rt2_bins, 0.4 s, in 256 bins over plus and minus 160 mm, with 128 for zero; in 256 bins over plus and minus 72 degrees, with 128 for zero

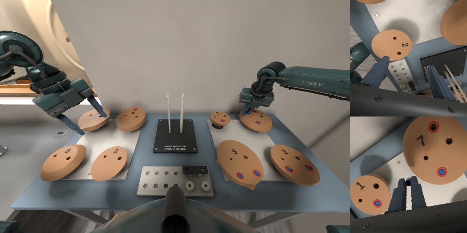R 562 -343 114, 24 -9 -97, -34 -94 0, 10. L 386 264 207, 0 -26 -97, 86 -49 13, 70. Base. Head 0 40. Camera 114 0 459, 76 0 -64, 0 -100 0

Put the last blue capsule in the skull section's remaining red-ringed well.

0 166 69 128 128 128 128 255 128 128 128 128 128 128 94 128 128 128 128 128
